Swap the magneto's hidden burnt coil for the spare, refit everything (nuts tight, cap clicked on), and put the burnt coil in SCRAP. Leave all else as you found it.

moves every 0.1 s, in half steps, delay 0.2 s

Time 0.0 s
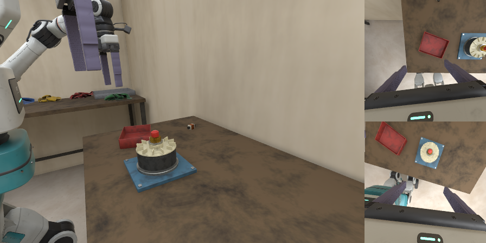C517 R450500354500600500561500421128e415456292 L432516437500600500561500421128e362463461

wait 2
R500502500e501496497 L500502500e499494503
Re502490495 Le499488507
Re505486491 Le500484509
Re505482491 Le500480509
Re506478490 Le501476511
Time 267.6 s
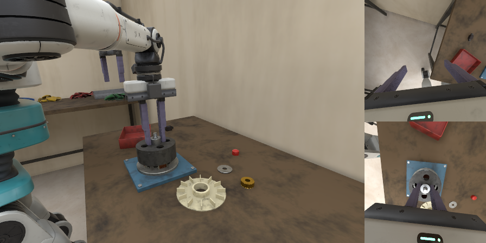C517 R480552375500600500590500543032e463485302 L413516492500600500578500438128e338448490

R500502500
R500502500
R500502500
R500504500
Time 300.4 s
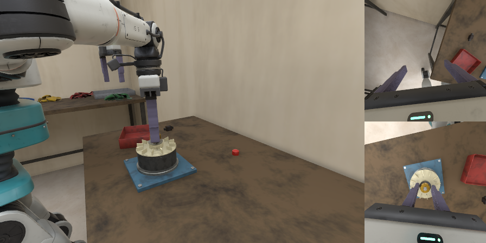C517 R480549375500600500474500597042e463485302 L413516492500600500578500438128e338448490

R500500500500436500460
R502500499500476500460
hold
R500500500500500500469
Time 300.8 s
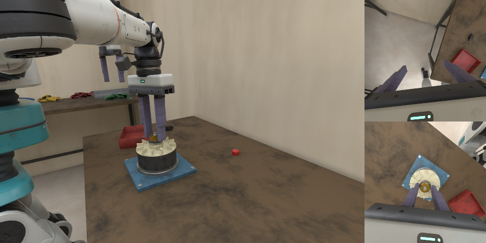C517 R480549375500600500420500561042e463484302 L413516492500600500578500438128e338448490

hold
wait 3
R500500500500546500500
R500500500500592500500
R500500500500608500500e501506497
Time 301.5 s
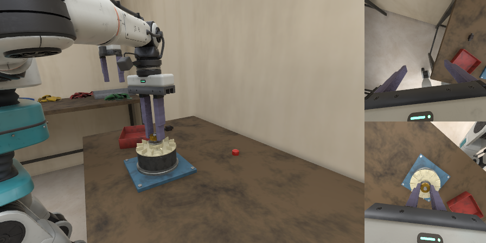C517 R480549375500600500420500560031e463484302 L413516492500600500578500438128e338448490

R500500500500610500500
R500500500500610500500
R500500500500610500500
R500500500500610500500
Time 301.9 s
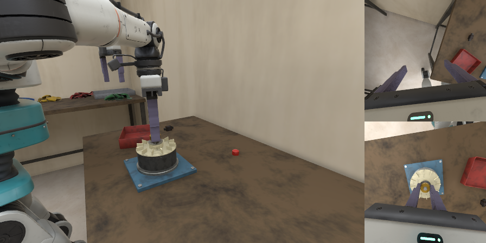C517 R480549375500600500489500599031e463485302 L413516492500600500578500438128e338448490

R500500500500610500500
R500500500500610500500
R498500501500610500500
R500500500500610500500
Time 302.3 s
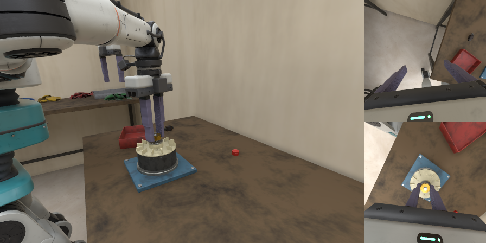C517 R480549375500600500566500575031e463484302 L413516492500600500578500438128e338448490

R500500500500610500500
R500500500500610500500e502504504
R500500500500610500500
R500500500500610500500
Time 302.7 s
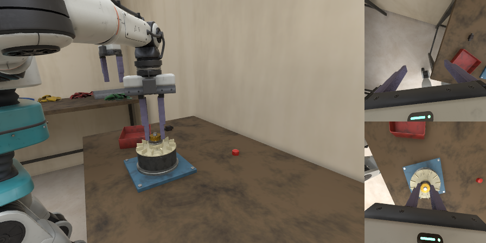C517 R480549375500600500600500501031e462484302 L413516492500600500578500438128e338448490

R500500500500610500500
R500500500500610500500
R501500502500610500500
R500500500500610500500
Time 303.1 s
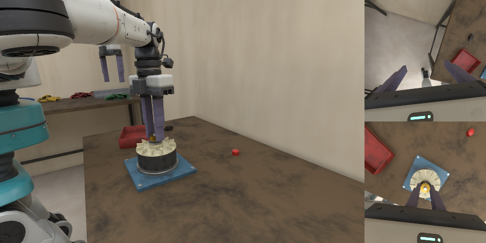C517 R480549375500600500568500427031e462484302 L413516492500600500578500438128e338448490

R500500500500610500500e502508499
R500500500500610500500
R500500500500610500500
R500500500500610500500
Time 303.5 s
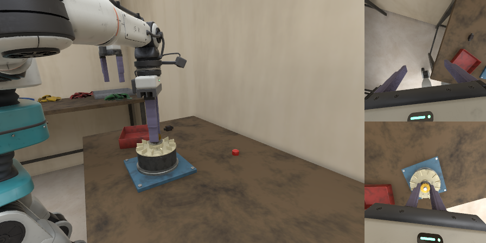C517 R480549375500600500491500400031e462484302 L413516492500600500578500438128e338448490

R500500500500610500500
R500500500500610500500
R500500500500602500511
R500500500500562500500
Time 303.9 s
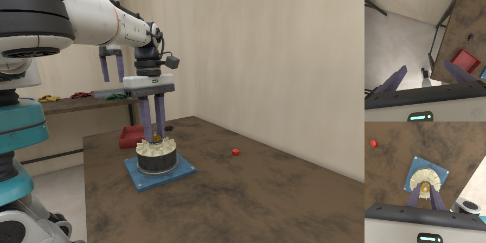C517 R480549375500600500420500440031e462484302 L413516492500600500578500438128e338448490

R500500500500514500500
R500500500500456500500
R500500500500412500500
R500500500500394500500
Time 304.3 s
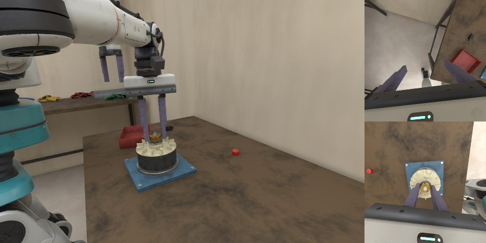C517 R480549375500600500405500467042e462484302 L413516492500600500578500438128e338448490

R500500500500390500500
R500500500500390500500
R500500500500390500500
R500500500500390500500e503510501
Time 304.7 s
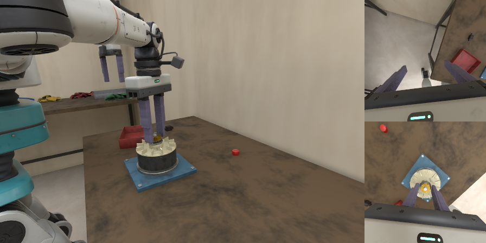C517 R480549375500600500457500410042e462484302 L413516492500600500578500438128e338448490

R500500500500392500500
R500500500500392500500
R500500500498390501500
R500500500499390498500
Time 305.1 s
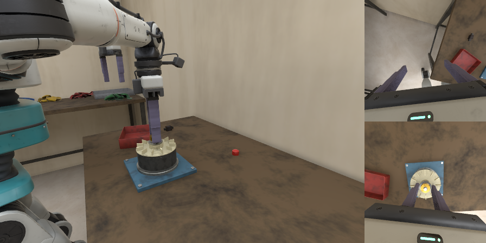C517 R480549375500600501538501407042e462485302 L413516492500600500578500438128e338448490

R500500500500390500500
R500500500500390500500
R500500500500390500500
R500500500500390500500
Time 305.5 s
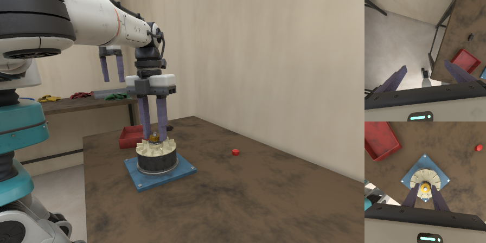C517 R480549375500600500594500466042e463485302 L413516492500600500578500438128e338448490

R500500500500392500500
R500500500500392500500
R500500500500390500500
R500500500500390500500
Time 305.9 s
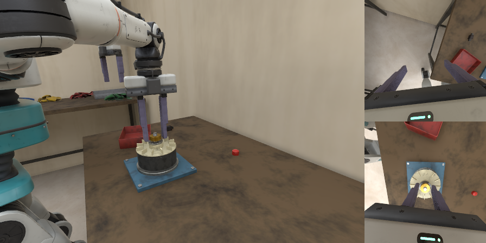C517 R480549375500600500589500546042e463484302 L413516492500600500578500438128e338448490

R500500500502390499500
R500500500502390499500e499506498
R500500500500392500500
R500500500500392500500
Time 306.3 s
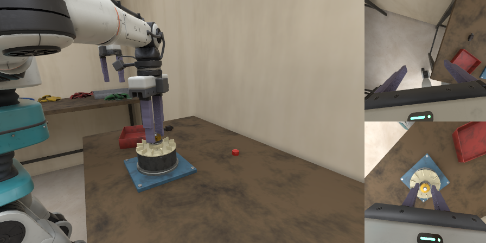C517 R480550375500600500525500597042e463484302 L413516492500600500578500438128e338448490

R500500500500390500500
R500500500500390500500
R500500500500398500460
R500500500500436500460
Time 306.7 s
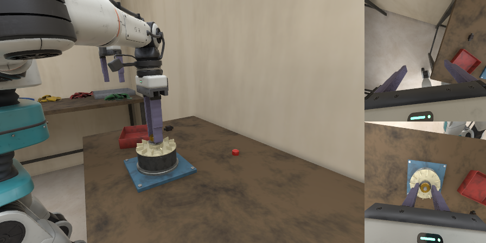C517 R480549375500600500446500584042e463485302 L413516492500600500578500438128e338448490

R500500500500476500460
R500500500500496500464
hold
hold
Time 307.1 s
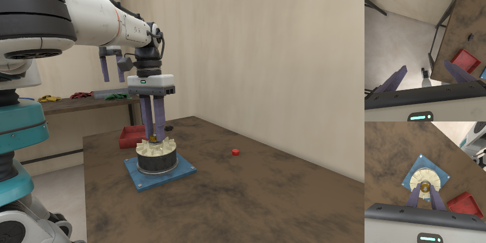C517 R480549375500600500417500556031e463485302 L413516492500600500578500438128e338448490

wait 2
R500500500500546500500
R500500500500592500500
R500500500500608500500
R500500500500610500500
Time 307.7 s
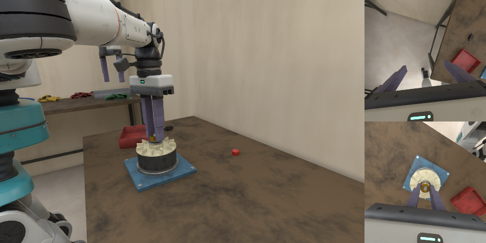C517 R480550375500600500433500575031e463485302 L413516492500600500578500438128e338448490

R500500500500610500500
R500500500500610500500e502508499
R500500500500610500500
R500500500500610500500
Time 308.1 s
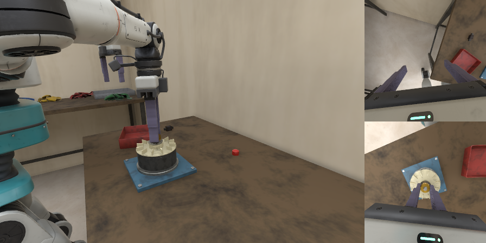C517 R480550375500600500510500600031e463484302 L413516492500600500578500438128e338448490

R500500500500610500500
R500500500500610500500
R500500500500610500500
R500500500500610500500
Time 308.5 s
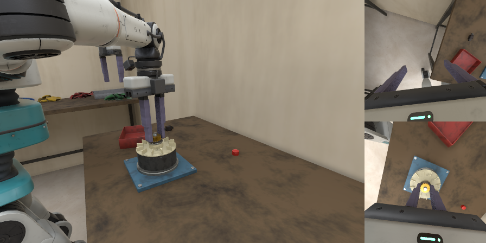C517 R480550375500600500580500559031e463485302 L413516492500600500578500438128e338448490

R500500500500610500500
R500500500500610500500
R500500500500610500500
R500500500500610500500
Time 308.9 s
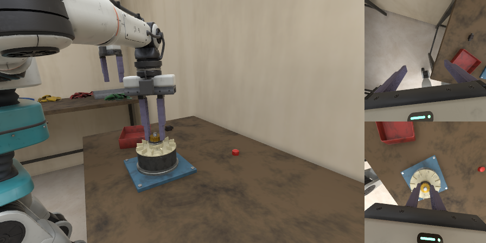C517 R480550375500600500598500480031e462484302 L413516492500600500578500438128e338448490

R500500500500610500500
R500500500500610500500e503508501
R500500500500610500500
R500500500500610500500
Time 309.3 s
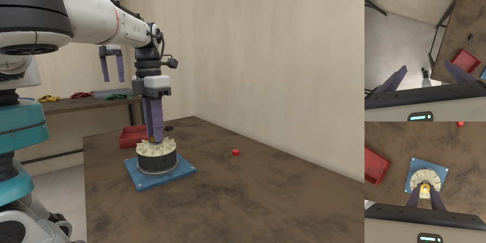C517 R480550375500600500551500414031e462484302 L413516492500600500578500438128e338448490

R500500500500610500500
R500500500500610500500
R500500500500610500500
R500500500500610500500
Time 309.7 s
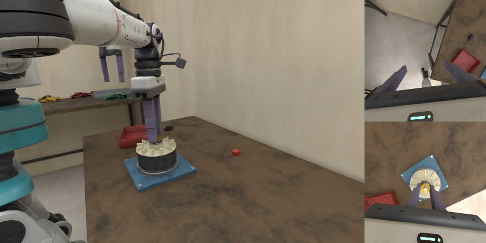C517 R480550375500600500471500404031e462484302 L413516492500600500578500438128e338448490

R500500500500610500500
R500500500500602500511
R500500500500562500500
hold
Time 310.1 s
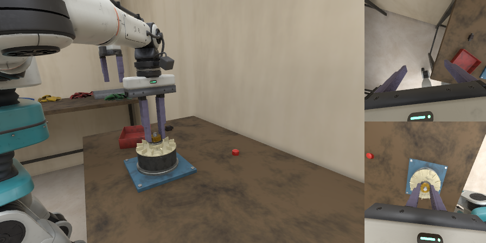C517 R480550375500600500410500456031e462484302 L413516492500600500578500438128e338448490

R500500500500488500500
R500500500500470500500
R500500500500464500500
R500500500500462500500
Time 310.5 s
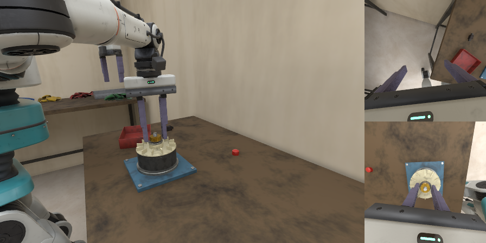C517 R480550375500600500406500466042e463484302 L413516492500600500578500438128e338448490

R500500500500462500500
R500500500500458500500
R500500500500434500500
R500500500500406500500e502510499
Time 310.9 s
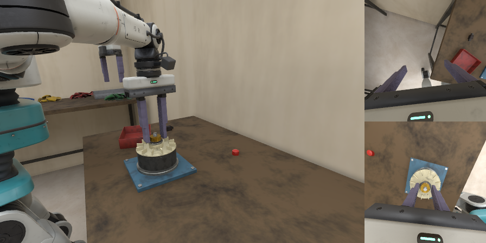C517 R480550375500600500420500441042e462484302 L413516492500600500578500438128e338448490

R500500500500394500500
R501498502500392500500
R500500500498390501500
R500500500498390501500
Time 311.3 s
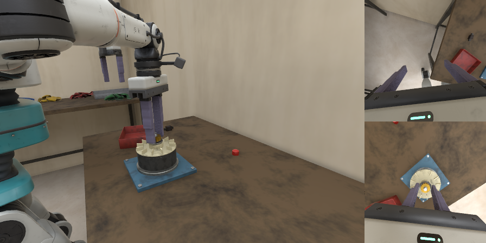C517 R480550375500600500477500403042e462485302 L413516492500600500578500438128e338448490

R500500500500390500500
R500500500500390500500
R499500498500392500500
R500500500500392500500
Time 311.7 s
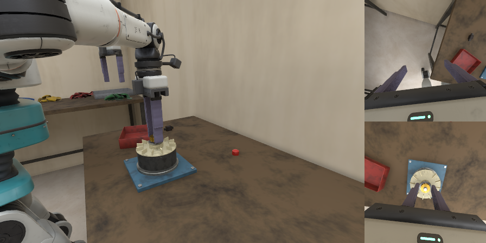C517 R480550375500600500557500417042e463485302 L413516492500600500578500438128e338448490

R500500500500390500500
R500500500500390500500
R500500500500390500500
R500500500500390500500
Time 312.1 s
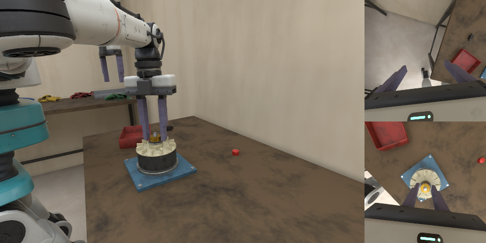C517 R480550375500600500597500476042e463484302 L413516492500600500578500438128e338448490

R500500500500390500500
R500500500500392500500e502510499
R500500500500392500500
R500500500500390500500
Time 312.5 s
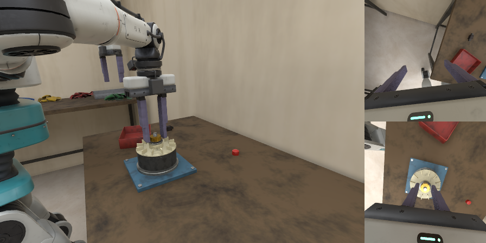C517 R480550375500600500577500564042e463484302 L413516492500600500578500438128e338448490

R500500500500390500500
R500500500502390499500
R500500500500390500500
R500500500500392500500
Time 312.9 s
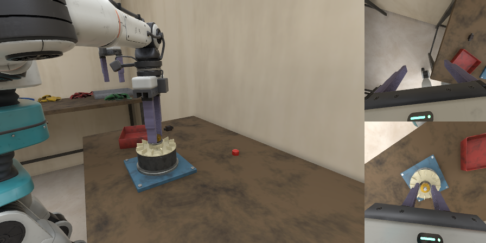C517 R480550375500600500505500600042e463485302 L413516492500600500578500438128e338448490

R501500502500392500500
R500500500500398500460
R500500500500434500460
R500500500500476500460
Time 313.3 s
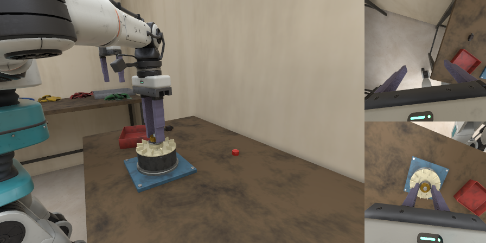C517 R480550375500600500430500572042e463485302 L413516492500600500578500438128e338448490

hold
hold
R500500500500500500470
hold
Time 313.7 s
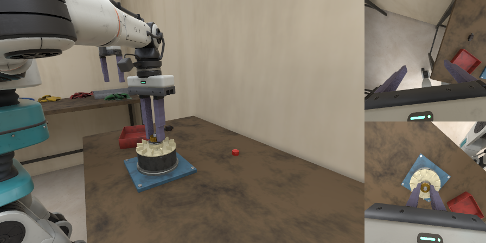C517 R480550375500600500417500556030e463485302 L413516492500600500578500438128e338448490

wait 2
R500500500500546500500
R500500500500594500500
R500500500500610500500
R498500501500608500500
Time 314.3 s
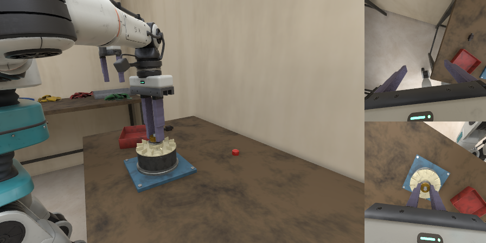C517 R480550375500600500433500575029e463485302 L413516492500600500578500438128e338448490

R498500501500608500500
R498500501500610500500e501506497
R498500501500610500500
R498500501500610500500
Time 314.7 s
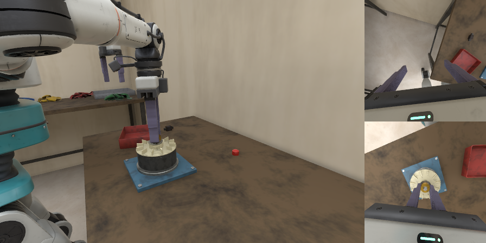C517 R480550375500600500510500600029e463484302 L413516492500600500578500438128e338448490

R498500501500610500500
R498500501500610500500
R498500501500610500500
R498500501500610500500
